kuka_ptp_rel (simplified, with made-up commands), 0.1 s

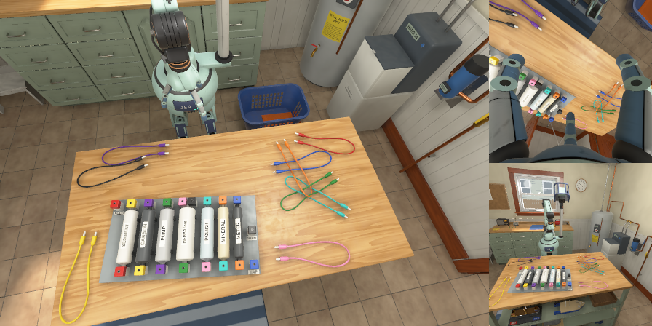R joints -5 -7 115 -1 67 -85, 347 30 325, 0 0 -100, 0 100 0, 142, tips 0 -82 147, 71 41 147, -71 41 147. Torso joints 304. Base. Camera 893 81 937, -42 13 -90, 20 98 4

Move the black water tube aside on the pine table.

PTP_REL {A1 -0.09, A2 0.58, A3 -0.47, A4 -0.03, A5 0.04, A6 0.10}
SET_base({forward -1.1, left -0.2, turn_left 0.01})
